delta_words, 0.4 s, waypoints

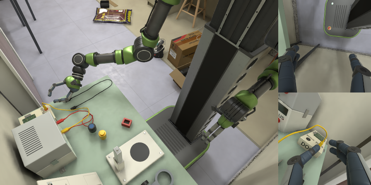R -397 790 536, -71 10 -70, -57 -68 47, 23, tips 0 -21 146, 12 20 147, -12 20 147. L 391 801 364, -16 98 -11, 79 20 58, 126, tips 0 75 145, 12 -74 147, -12 -74 147. Base. Camera 873, 4 81 59, 100 -4 0

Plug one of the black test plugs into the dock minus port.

R right 11 up 1 away 1 tipaway 31 ccw 21 tipleft 22 close 1t500500500i500500500m500500500 L right 0 tipaway 0 B500500500
